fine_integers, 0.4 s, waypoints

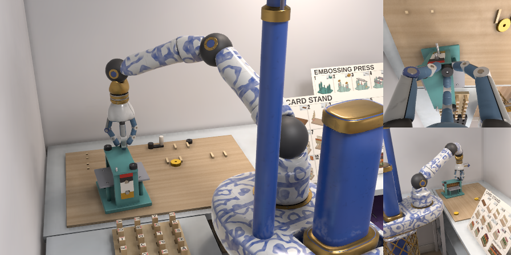R 572 259 162, 0 0 -100, -73 -68 0, 28, tips 0 -22 147, 19 11 146, -19 11 147. Base. Camera -883 790 935, 80 -43 -43, -48 -88 -1
57238,25905,16243,28738,-12581,-5,2837,0,-2227,14686,1908,1111,14646,-1913,1126,14672,0,0,0

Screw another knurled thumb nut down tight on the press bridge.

57242,25920,16291,28583,-12926,-16,1958,0,-1677,14686,1508,911,14646,-1513,826,14672,-4,-3,-1
